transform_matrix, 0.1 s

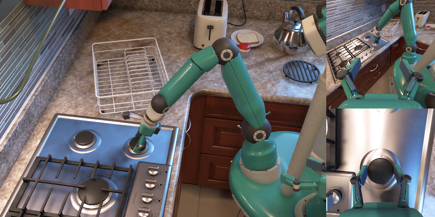R 412 -480 943, 32 -25 -92, -62 -78 0, 66. L 296 106 1291, 5 -94 -35, -99 0 -15, 96. Camera 927 400 2058, -43 -60 -68, -81 59 0
right matrix: 0.718 -0.620 0.315 0.412 -0.568 -0.785 -0.248 -0.480 0.401 -0.001 -0.916 0.943; gripper: 0.066
left matrix: -0.143 -0.988 0.055 0.296 -0.352 -0.001 -0.936 0.106 0.925 -0.153 -0.347 1.291; gripper: 0.096

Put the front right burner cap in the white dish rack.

right matrix: 0.701 -0.640 0.315 0.409 -0.585 -0.768 -0.261 -0.492 0.409 -0.001 -0.913 0.969; gripper: 0.057
left matrix: -0.143 -0.988 0.055 0.296 -0.351 -0.001 -0.936 0.107 0.925 -0.153 -0.347 1.291
